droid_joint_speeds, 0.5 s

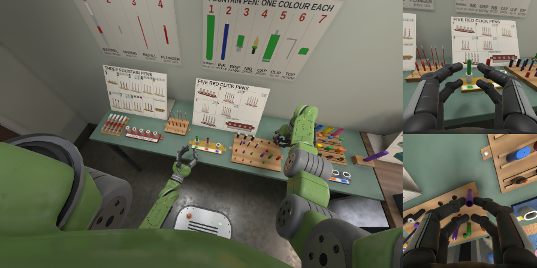R joints 15 26 36 20 150 99 -114, 599 -337 62, 0 0 -100, -37 -93 0, 10, tips 18 -13 146, 18 13 146, -18 9 144, -18 -9 144. L joints -6 -39 19 75 -16 39 85, 431 148 77, 99 -16 -2, -16 -99 0, 26, tips 18 21 147, 18 -21 147, -18 -21 147, -18 21 147. Torso joints 799. Base. Camera 99 14 833, 51 11 -86, 22 -98 0

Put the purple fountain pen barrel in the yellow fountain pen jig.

[0.00, -0.03, 0.07, 0.01, -0.03, 0.06, -0.03, 1.00, 0.000, 0.005, 0.001, 0.000, -0.003, 0.001, 0.000, -0.003, 0.002, 0.000, 0.003, 0.002, 0.00, 0.00, 0.00, 0.00, 0.00, 0.00, 0.00, 0.79, 0.000, 0.000, 0.000, 0.000, 0.000, 0.000, 0.000, 0.000, 0.000, 0.000, 0.000, 0.000, 0.000, 0.000, 0.000, 0.000]
